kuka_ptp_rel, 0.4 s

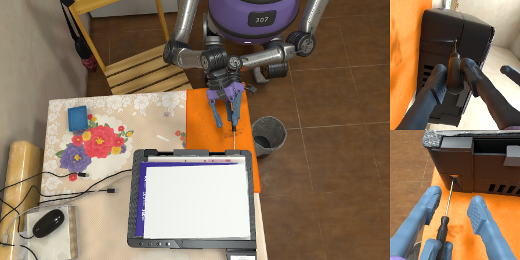R joints 54 20 -22 99 -152 89 43, 660 -208 174, 78 16 -60, -7 -94 -34, 36. L joints 50 -17 -69 67 -44 -68 17, 609 -171 84, 100 -8 0, 4 47 88, 16. Torso joints 58. Camera 1012 -321 1142, -32 0 -95, 7 100 -2

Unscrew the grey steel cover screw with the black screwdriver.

R: PTP_REL {A1 0.11, A2 -0.01, A3 0.02, A4 -0.04, A5 0.04, A6 0.08, A7 -0.01}
L: PTP_REL {A1 7.14, A2 2.08, A3 -8.78, A4 0.21, A5 8.55, A6 -4.67, A7 -36.24}
L: GRIP(0.0)
SET_torso({t1 -0.9})
